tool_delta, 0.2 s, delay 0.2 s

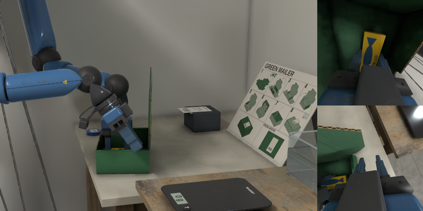R -61 420 1286, 58 81 -8, 3 -12 -99, 34. L -128 512 1462, 0 100 0, -100 0 -2, 47. Base. Camera 1379, 0 23 97, 100 0 0

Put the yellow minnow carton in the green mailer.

R500500500 L500500498500500500496 B500500500
